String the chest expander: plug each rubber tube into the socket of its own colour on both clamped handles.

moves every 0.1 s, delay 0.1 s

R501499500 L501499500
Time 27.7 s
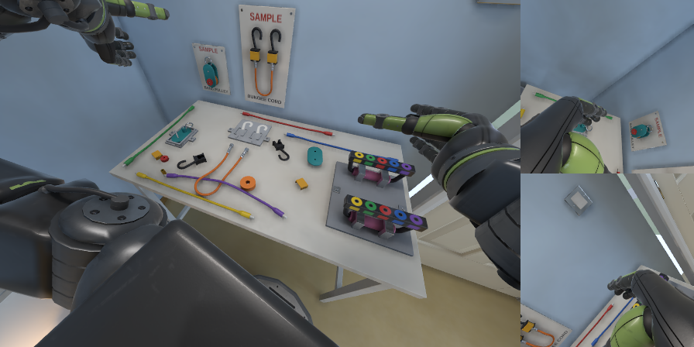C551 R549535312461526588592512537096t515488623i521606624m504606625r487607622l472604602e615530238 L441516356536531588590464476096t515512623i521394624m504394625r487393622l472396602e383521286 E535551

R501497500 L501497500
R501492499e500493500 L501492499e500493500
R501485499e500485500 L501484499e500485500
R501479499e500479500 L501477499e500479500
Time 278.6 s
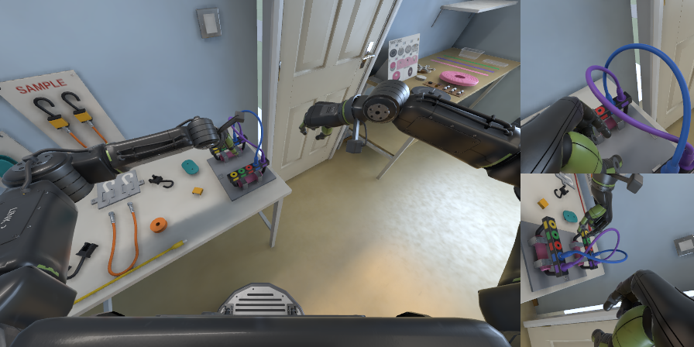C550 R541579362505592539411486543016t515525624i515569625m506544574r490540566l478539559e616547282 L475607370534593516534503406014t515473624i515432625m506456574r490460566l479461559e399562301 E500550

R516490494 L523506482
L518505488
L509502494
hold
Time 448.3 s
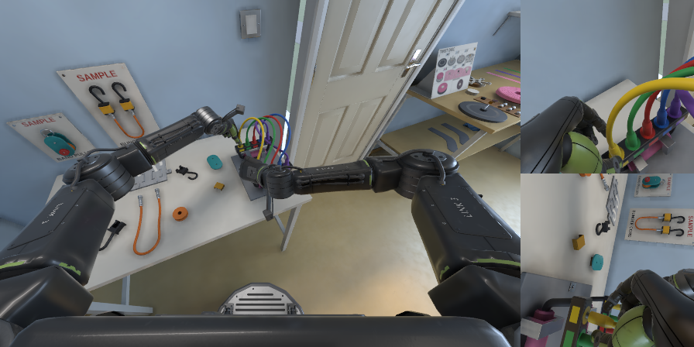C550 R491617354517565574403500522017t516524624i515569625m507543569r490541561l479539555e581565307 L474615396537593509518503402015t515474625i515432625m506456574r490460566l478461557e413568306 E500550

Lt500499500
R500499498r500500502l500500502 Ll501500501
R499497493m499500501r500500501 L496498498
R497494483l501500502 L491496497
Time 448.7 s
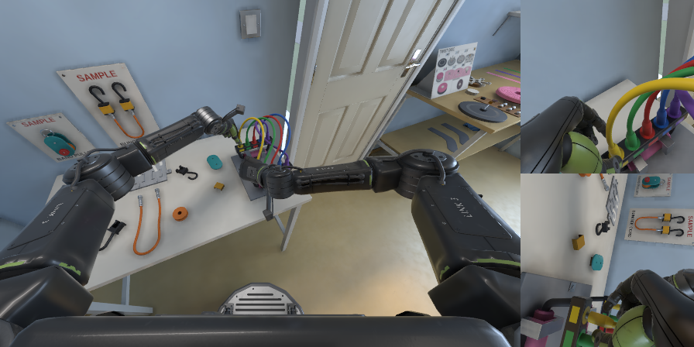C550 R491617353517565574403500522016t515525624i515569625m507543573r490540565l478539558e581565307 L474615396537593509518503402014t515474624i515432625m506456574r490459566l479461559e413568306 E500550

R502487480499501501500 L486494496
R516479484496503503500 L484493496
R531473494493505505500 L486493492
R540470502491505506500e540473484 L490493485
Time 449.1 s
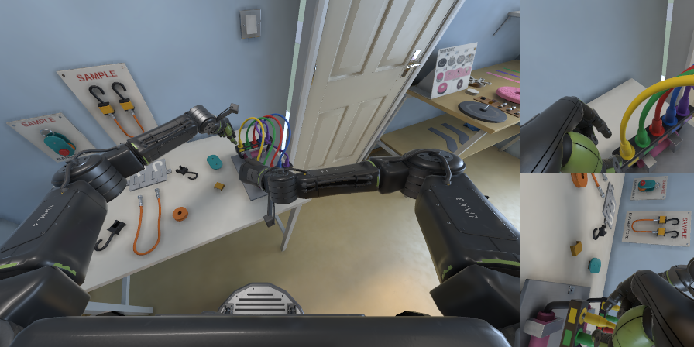C550 R495610347517569571403498525016t515525624i515569625m506543574r490540566l479539559e588561304 L468613395537593509518503402014t515473624i515432625m506456574r490459566l479461560e408567304 E500550

R544468506490506507500e540469480 L496494476e481497491
R545467506490506507500e539470476 L502495469e482498490
R545468506489507507500 L507495465e484499490
R545469505489507508500 L510496464
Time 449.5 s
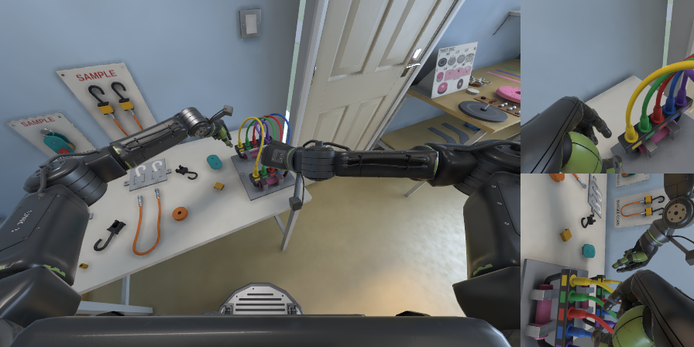C550 R513597349515580559406493534016t515525624i515569625m506543574r490540566l479539559e605549294 L467610384537593510518503402014t515473624i515432625m506456574r490459566l479461560e399566299 E500550

R546469505488508508500 L510496464
R546470503487508508500 L510496465
R545471501486508509500 L510497466
R545472500486508510500 L511498467
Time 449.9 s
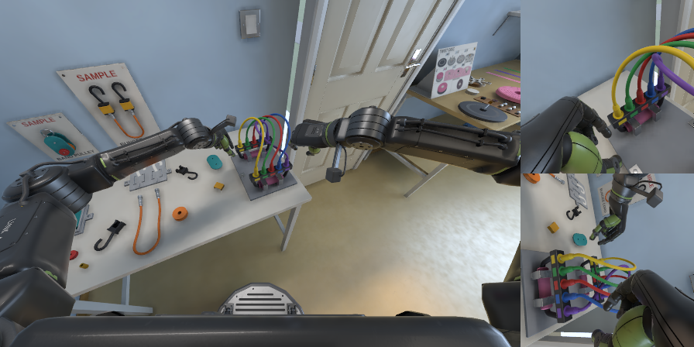C550 R530586351512589544411490544016t515525624i515569625m506543574r490540566l479539559e614543284 L471609371537593510518503402014t515473624i515432625m506456574r490459566l479461560e395567296 E500550

R534478499489507508500 L512500470
R515489499 L515502475e504502502
L517504478
L518505481
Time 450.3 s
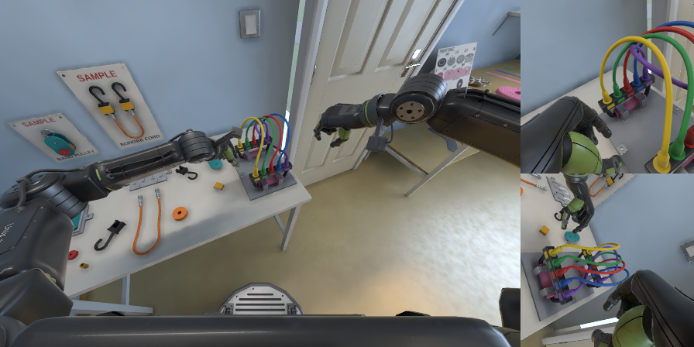C550 R544578351505595530417488554016t515525624i515569625m506543574r490540566l479539559e620541275 L477610358537593510518503402014t515473624i515432625m506456574r490459566l479461560e394569295 E500550

L514505486
hold
hold
hold
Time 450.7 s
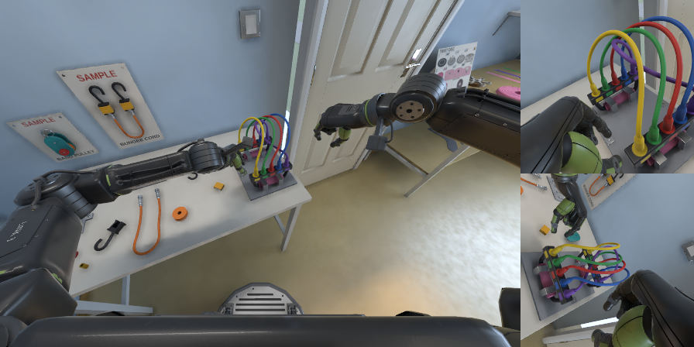C550 R544578351505595530417488554016t515525624i515569625m506543574r490540566l479539559e620541275 L482611353537593509518503402014t515473624i515432625m506456574r490459566l479461560e396571296 E500550

hold
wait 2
L498499499
R499499498
hold
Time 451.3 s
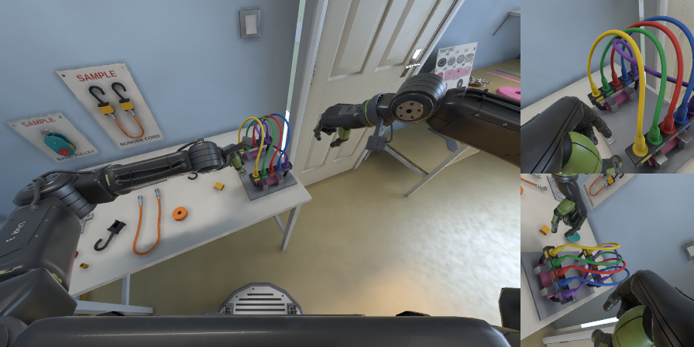C550 R544578351506595530417488554016t515525624i515569625m506543574r490540566l479539559e620541275 L481611353537593509518503402014t515473624i515432625m506456574r490459566l479461560e396571296 E500550

R499499499
hold
L500499499t500499500
L505501500t501492498i501507498m500500499r500500499l500500499
L511503501500499501500t500499500i500500501m500500501r500501500l500500501
L514504502t501490497i501509498m500500499r500500499l500500499
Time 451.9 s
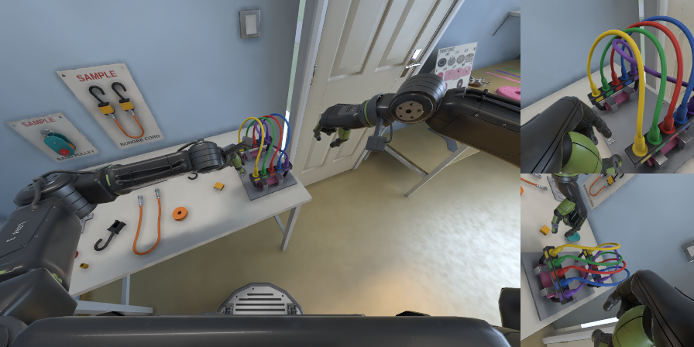C550 R544578351506595530417488554016t515525624i515569625m506543574r490540566l479539559e620541275 L483612353537593509518503402008t516469624i516436624m506456573r490460565l479461559e398572297 E500550

L514503502t499504501i499498501m500500501r500500501l500500501
L513502501
L512502501
L511502501
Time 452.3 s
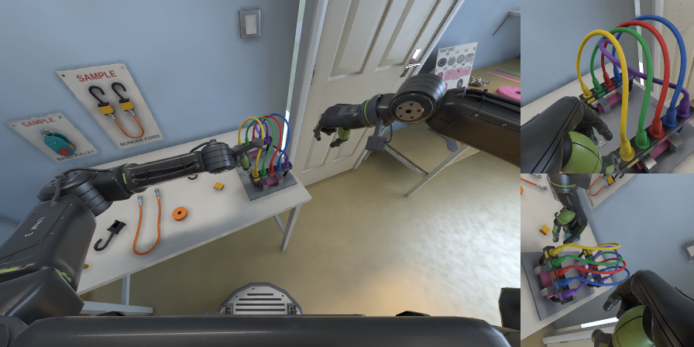C550 R544578351506595530417488554016t515525624i515569625m506543574r490540566l479539559e620541275 L488613354536593509519503402010t515470624i515435625m506457574r490460566l479461560e403573299 E500550

L510501501
L506500500
Le502497502
hold
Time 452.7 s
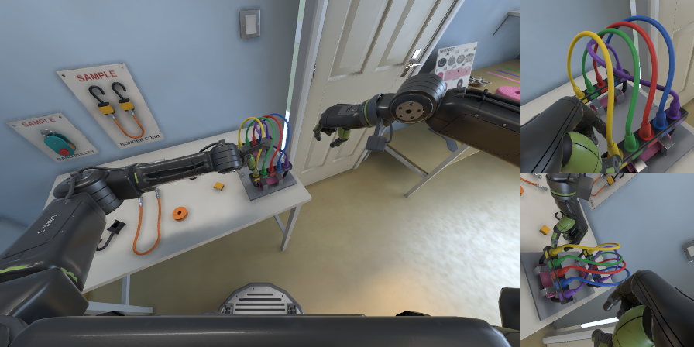C550 R544578351505595530417488554016t515525624i515569625m506543574r490540566l479539559e620541275 L493614355536593509519503402013t515473625i515434626m506456575r490460566l479461560e407574301 E500550

hold
Lt500494500i500505500
hold
Lt500494500i500506500
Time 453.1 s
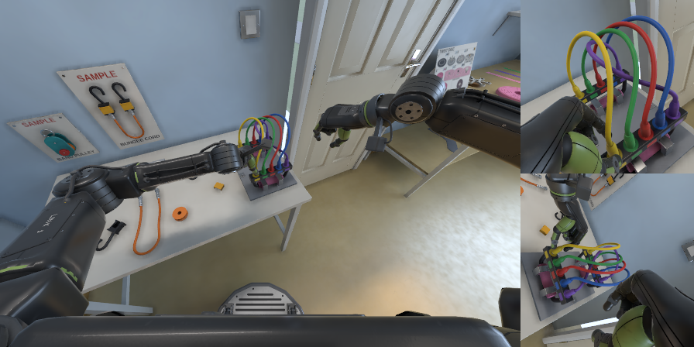C550 R544578351505595530417488554016t515525624i515569625m506543574r490540566l479539559e620541275 L493615355536593510519503402011t515472625i515435626m506456575r490460566l479461560e407574302 E500550

Lt500495500i501506500
Lt500495500i501506500
Lt500498499i500503499
Lt501486495i502514494m500500498r500500498l500500498
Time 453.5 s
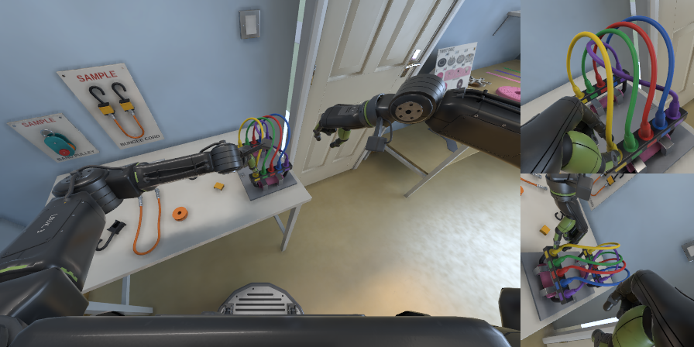C550 R544578351506595530417488554016t515525624i515569625m506543574r490540566l479539559e620541275 L493614355536593510519503402003t515466625i516441626m506456575r490460566l479461560e406574302 E500550

Lt503474488i505526487m500500497r500500497
Lt505466483i507532482m500500497r500500497l501500497
Lm500500497r500500497l501499497
Lm500500497r500500497
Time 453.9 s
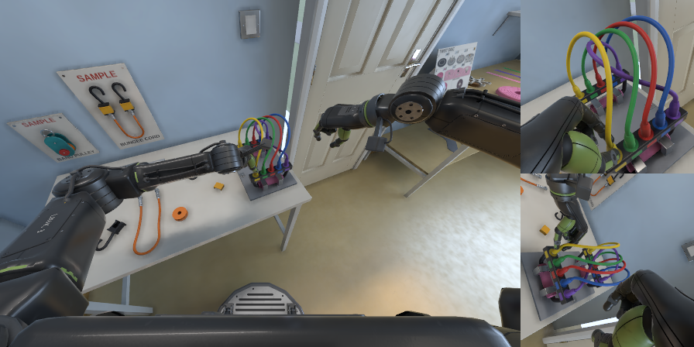C550 R544578351505595530417488554016t515525624i515569625m506543574r490540566l479539559e620541275 L493615355536593510519503402000t515464624i516443625m506456572r490460564l479461558e406574302 E500550

Li507532483m500500497r500500497l501500498
Lt504467484m500500497r500500497l500500498
hold
Li507533482m500500497r500499497l500500498
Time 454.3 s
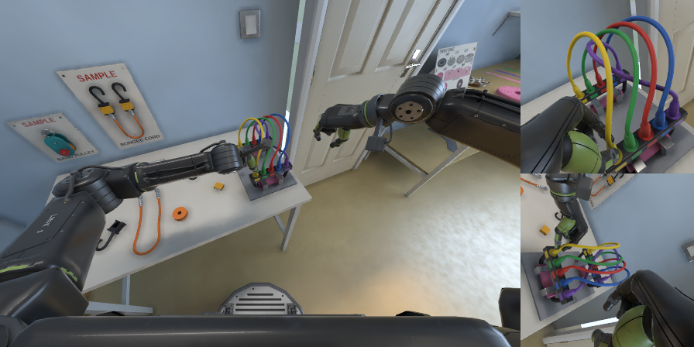C550 R544578351505595530417488554016t515525624i515569625m506543574r490540566l479539559e620541275 L493615355536593510519503402000t515464624i516443625m507456568r490460560l479460554e406574302 E500550

L499502499
L498504499m500500497l500499498
L497506498
L497508498m500499498r499499499
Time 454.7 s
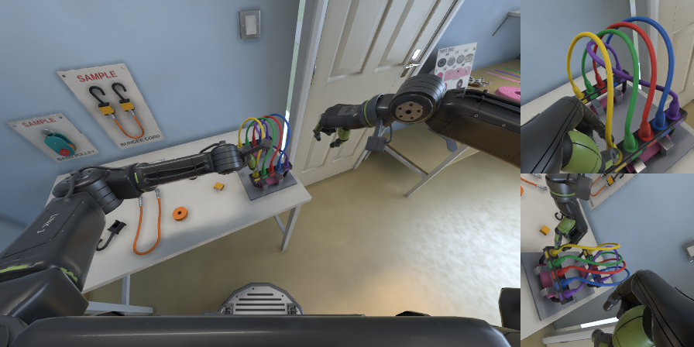C550 R544578351505595530417488554016t515525624i515569625m506543574r490540566l479539559e620541276 L492615356536593510519504402000t515464624i516443625m507456564r491459557l479459552e406574302 E500550

L497508498
Lm500499499l500499499
Lm500500499r500499499
hold
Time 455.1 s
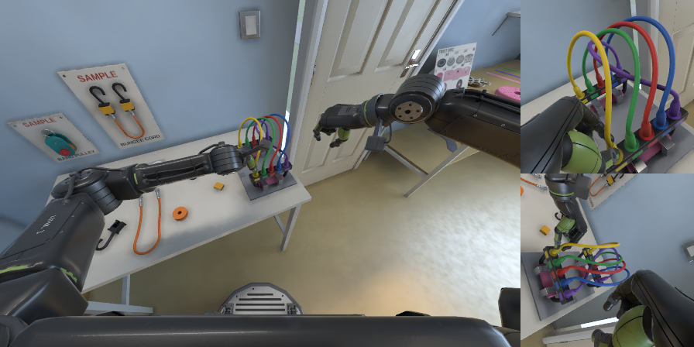C550 R544578351505595530417488554016t515525624i515569625m506543574r490540566l479539559e620541276 L492615356536593510519504402000t516464624i516443625m507455563r490458556l478458551e406574301 E500550

L498508498
L498510498
L498513498
L498515498
L497517497
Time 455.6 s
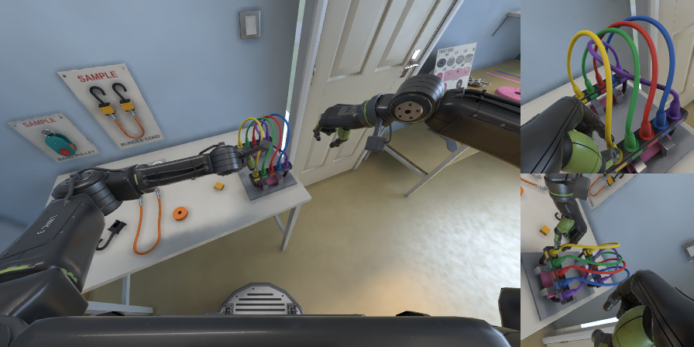C550 R544578351505595530417488554016t515525624i515569625m506543574r490540566l479539559e620541276 L492616356537592511519504402000t516464624i516443625m507455563r490458556l478458551e406575302 E500550

L497519497
L497517497
L497517497
hold
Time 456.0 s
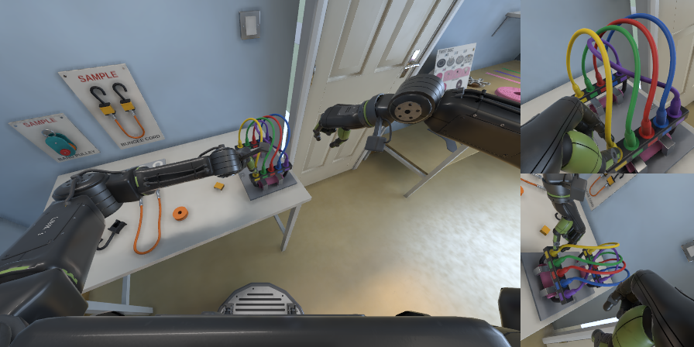C550 R544578351505595530417488554016t515525624i515569625m506543574r490540566l479539559e620541277 L492617356537592512519505402000t517464624i516442625m507455563r490458556l478458551e406576301 E500550

hold
L498511498
L499506498
L499500498
L499496498
